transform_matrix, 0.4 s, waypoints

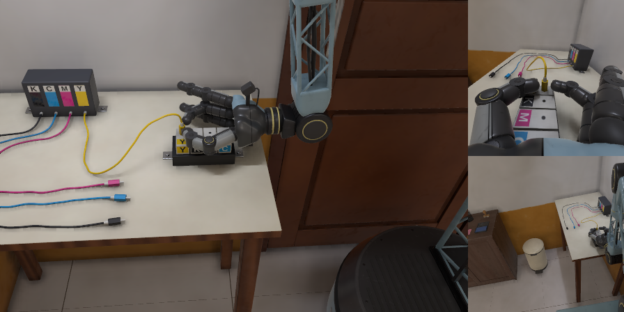R 758 -143 73, 100 0 -5, 0 -100 0, 19, tips 0 -24 159, 30 111 168, 0 19 160, -30 111 168. Base. Camera 744 563 634, -10 -73 -67, -99 9 5
matrix: 0.049 0.004 0.999 0.758 -0.001 -1.000 0.004 -0.143 0.999 -0.002 -0.049 0.073; gripper: 0.019; thumb: 0.000 -0.024 0.159; index: 0.030 0.111 0.168; middle: 0.000 0.019 0.160; ring: -0.030 0.111 0.168
base: 0.000 0.000 0.000

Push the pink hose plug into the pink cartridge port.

matrix: 0.141 -0.007 0.990 0.750 -0.010 -1.000 -0.006 -0.141 0.990 -0.009 -0.141 0.138; gripper: 0.026; thumb: 0.000 -0.025 0.158; index: 0.030 0.126 0.156; middle: 0.000 0.023 0.160; ring: -0.030 0.124 0.156
